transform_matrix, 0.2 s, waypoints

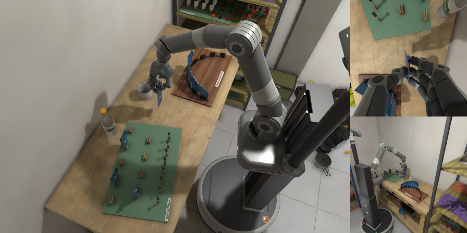R 587 -207 227, 13 3 -99, 97 -23 12, 0, tips 0 -12 175, 30 10 177, 0 8 177, -30 9 178. Base. Camera 361 697 1338, 9 -55 -83, -99 -15 0
matrix: 0.221 0.966 0.133 0.587 0.974 -0.227 0.027 -0.207 0.056 0.123 -0.991 0.227; gripper: 0.000; thumb: 0.000 -0.012 0.175; index: 0.030 0.010 0.177; middle: 0.000 0.008 0.177; ring: -0.030 0.009 0.178
base: 0.000 0.000 0.000

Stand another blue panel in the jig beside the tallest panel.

matrix: 0.300 0.944 0.140 0.560 0.951 -0.308 0.036 -0.304 0.077 0.123 -0.989 0.229; thumb: 0.000 0.003 0.168; index: 0.030 0.002 0.174; middle: 0.000 0.001 0.174; ring: -0.030 0.001 0.175
base: 0.001 0.000 0.000
